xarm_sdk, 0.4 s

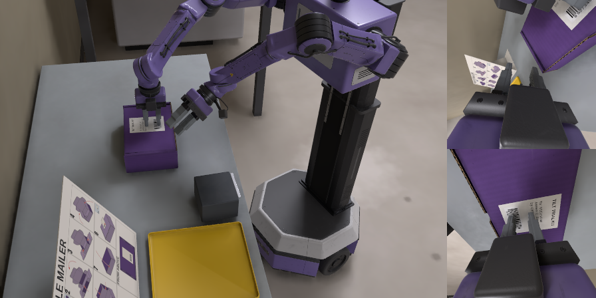R 654 -150 88, 1 0 -100, 92 -40 1, 29. L 641 -12 158, 85 3 -53, -53 -2 -85, 40. Base. Camera 1148 1027 1147, -40 -61 -68, -85 53 2
right.set_servo_cartesian([653.8, -150.0, 88.1, 179.5, 0.0, 66.7])
right.set_gripper_position(259)
left.set_servo_cartesian([640.7, -12.4, 157.8, -122.0, -0.3, -87.8])
left.set_gripper_position(360)
base.move(0.0, 0.0, 0.0)

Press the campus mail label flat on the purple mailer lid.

right.set_servo_cartesian([650.0, -155.9, 111.9, 179.8, 0.4, 66.7])
right.set_gripper_position(323)
left.set_servo_cartesian([641.5, -12.6, 157.4, -122.0, -0.2, -87.8])
